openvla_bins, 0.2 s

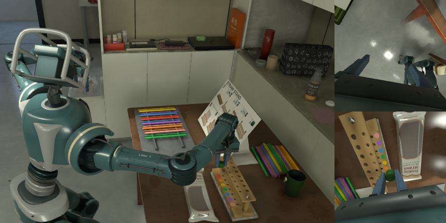R 223 216 1297, -4 85 53, -98 7 -19, 25. L -473 -144 1723, -4 85 52, 67 41 -62, 110. Base. Camera 1766, 4 -85 -52

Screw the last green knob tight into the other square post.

151 146 99 127 128 127 1 128 128 128 128 128 128 255 128 128 128
